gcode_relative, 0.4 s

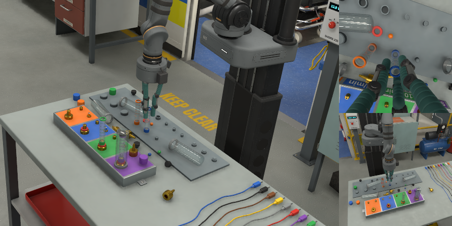R 461 124 86, -1 0 -100, -93 37 1, 19. Base. Camera 1232 1496 990, -46 -74 -50, -87 48 9

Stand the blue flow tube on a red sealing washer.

G91 G1 X11.2 Y-2.4 Z30.9 A0.0 B0.0 C0.0 S15.6
